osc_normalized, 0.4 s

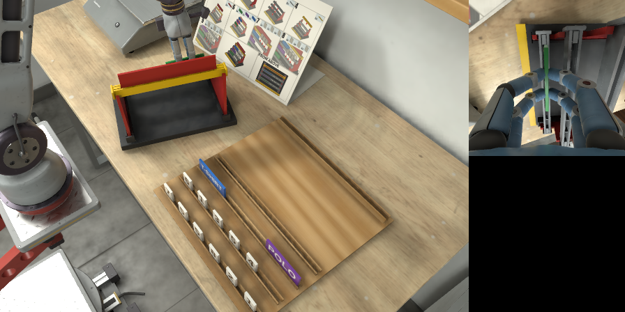R 776 70 133, 3 -11 -99, -35 -93 9, 0, tips 18 -8 146, 18 8 146, -18 8 147, -18 -9 146. Base. Camera 332 -745 900, 36 47 -80, 79 -61 0

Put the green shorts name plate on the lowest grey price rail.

[0.011, 0.007, -0.054, -0.011, 0.008, -0.001, 0.99, 0.000, 0.000, 0.000, 0.000, 0.000, 0.000, 0.000, 0.000, 0.000, 0.000, 0.000, 0.000, 0.000, 0.000, 0.000]
